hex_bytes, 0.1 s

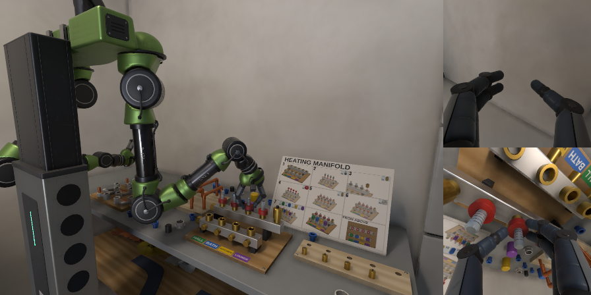R 106 356 829, -4 98 21, -100 -3 -4, 26, tips 0 -22 145, 12 22 146, -12 21 146. L -427 196 1247, 50 -47 73, 26 88 38, 44, tips 0 31 145, 12 -30 147, -12 -30 147. Base. Camera 481, 0 17 99, 100 0 0

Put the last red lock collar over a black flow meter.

800800800800800800E90800800800800800800800800800800800800800800800A5B800800800800800800800800800800800800
